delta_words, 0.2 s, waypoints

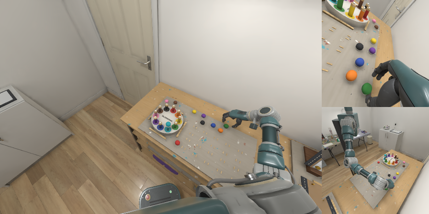R 463 648 379, 0 100 -1, -66 1 75, 49, tips 15 14 125, 24 78 126, 6 78 126, -10 41 66, -22 39 59. Base. Camera 716, 0 78 63, 100 0 0

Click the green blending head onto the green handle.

R left 1 down 24 near 1 close 22t500512500i500488500m500488500r500500499l500500498 B500500500
